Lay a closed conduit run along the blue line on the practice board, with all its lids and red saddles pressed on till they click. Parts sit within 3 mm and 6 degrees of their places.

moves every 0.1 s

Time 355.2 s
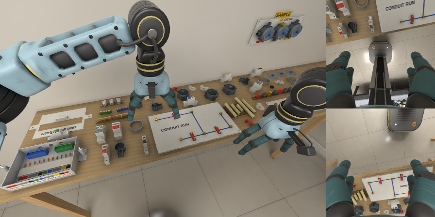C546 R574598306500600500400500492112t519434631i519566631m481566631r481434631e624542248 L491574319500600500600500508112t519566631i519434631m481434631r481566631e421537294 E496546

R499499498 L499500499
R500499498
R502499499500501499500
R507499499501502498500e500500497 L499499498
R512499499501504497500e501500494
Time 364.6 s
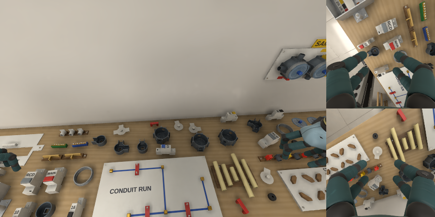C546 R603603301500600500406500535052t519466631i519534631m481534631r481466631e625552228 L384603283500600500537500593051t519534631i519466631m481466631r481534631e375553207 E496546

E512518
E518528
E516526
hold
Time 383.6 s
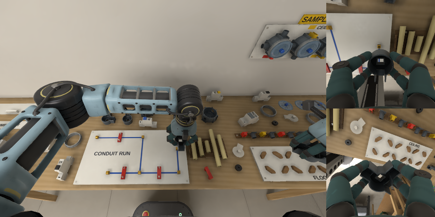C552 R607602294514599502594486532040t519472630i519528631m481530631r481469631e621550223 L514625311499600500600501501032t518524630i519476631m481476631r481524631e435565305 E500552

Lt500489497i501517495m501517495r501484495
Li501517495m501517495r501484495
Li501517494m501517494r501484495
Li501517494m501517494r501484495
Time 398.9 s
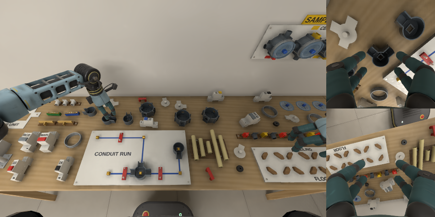C552 R608601294500600500402500520058t519463631i519537631m481537631r481463631e624552219 L428639353500600499567500425058t519537631i519463631m481463631r481537631e396564287 E500552

L500536499
L500528499
L500517499
hold
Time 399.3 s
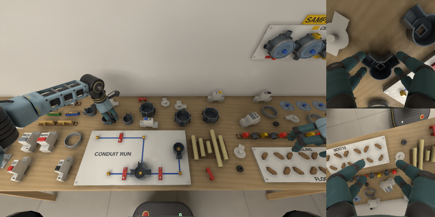C552 R608601293500600500402500520058t519463631i519537631m481537631r481463631e624552219 L428649353501600500567499426058t519537631i519463631m481463631r481537631e398569287 E500552

L499502499
hold
hold
Lt500495500i500505500m500505500r500495500
hold
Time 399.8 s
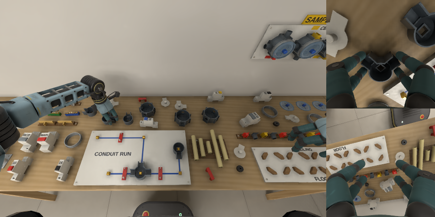C552 R608601294500600500402500520058t519463631i519537631m481537631r481463631e624552219 L428651353501600500567500426053t519535631i519465631m481465631r481535631e398569287 E500552

Lt500495500i500505500m500505500r500495500
Lt500495500i500505500m500505500r500495500
Lt500500501i500501500m500501500r500499500
Lt500496500i500507499m500508499r500492499
Lt500490498i500516496m500517496r500483496
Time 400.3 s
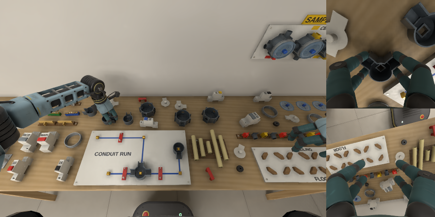C552 R608601294500600500402500520058t519463631i519537631m481537631r481463631e624552219 L428651353501600500567500426043t519530631i519471631m481469631r481531631e398569287 E500552

Lt500484495i500524492m500526492r500474492
Li500523493
hold
L499495499t499487497
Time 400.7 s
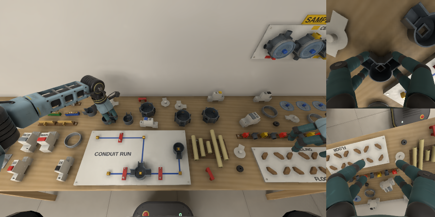C552 R608601294500600500402500520058t519463631i519537631m481537631r481463631e624552219 L428650353501600500567500426040t519528630i519472630m481470631r481530631e398569287 E500552

L499486499
L500475499
L501467499
L505460495
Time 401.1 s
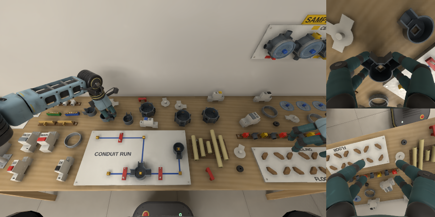C552 R608601293500600500402500520058t519463631i519537631m481537631r481463631e624552219 L429642353501600501567500426040t518528630i519472630m481470631r481530631e396566287 E500552

L511452490
L517453486500494500500
L519463484499482500500
L519476485499468500500e498490500
